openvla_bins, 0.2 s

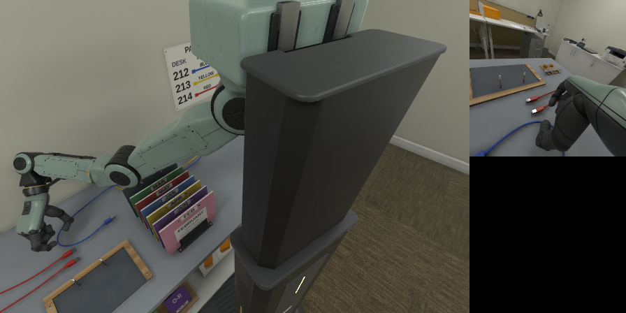R -577 271 747, 30 76 58, -15 63 -76, 21, tips 22 28 129, 23 84 130, 8 52 89, -13 48 79. Base. Camera 1552, 0 -74 -67

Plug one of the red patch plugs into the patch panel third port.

128 128 128 128 128 128 49 128 128 128 128 128 128 128 128 128 128 128 128 128 128 128
